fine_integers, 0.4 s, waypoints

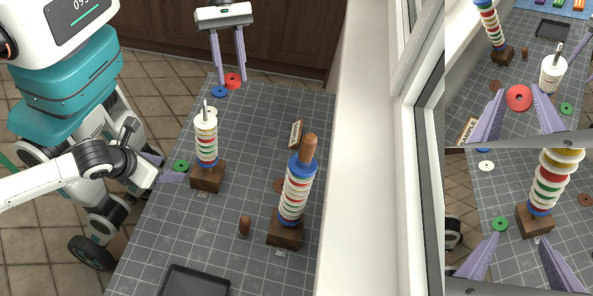R 408 -131 125, 17 62 -77, 96 -27 0, 67. L 490 69 292, 40 -50 -77, -78 -62 0, 43. Base. Camera 763 -587 870, -27 59 -76, 91 42 0
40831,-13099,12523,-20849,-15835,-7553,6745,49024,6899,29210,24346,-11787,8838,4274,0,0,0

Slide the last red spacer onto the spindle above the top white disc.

40838,-13102,12538,-20846,-15831,-7561,6745,47374,-1194,33625,24211,-11843,8876,3283,0,-1,2
